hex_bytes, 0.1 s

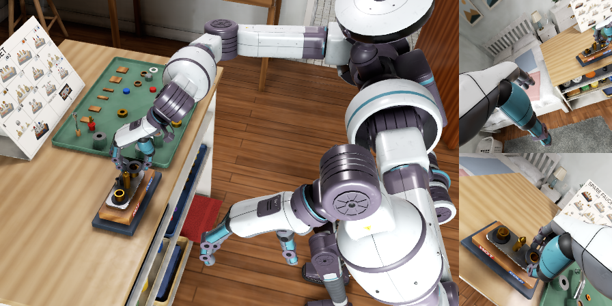R -213 982 978, 0 100 1, -100 0 4, 37, tips 22 29 153, 34 87 154, 8 85 154. L 83 698 488, -1 100 0, 100 1 -6, 119, tips 21 14 152, 30 -130 154, 6 -130 154. Camera 1927, 4 68 73, 100 -6 0

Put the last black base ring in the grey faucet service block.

8057FA80E800800800D0B800800800800800800800800800800801800800800800000800800800800800800800800800
